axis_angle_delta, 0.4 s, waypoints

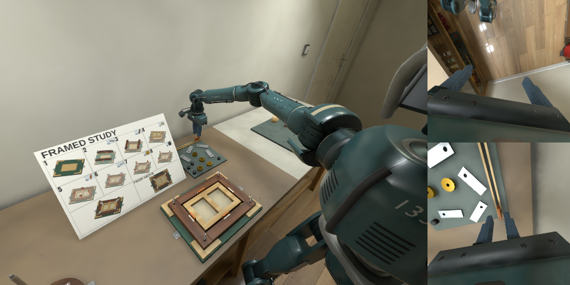R 333 -716 869, -1 -1 -100, 50 -87 0, 24. L 349 290 1057, 0 0 -100, 0 100 0, 110. Base. Camera 466 165 1432, -21 -79 -57, -98 21 6

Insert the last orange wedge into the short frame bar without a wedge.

right position: -0.1 -0.2 -2.7; rotation: -0.04 0.96 0.29 0.1
left position: 0.0 0.0 0.0
base: 0.0 0.0 0.0
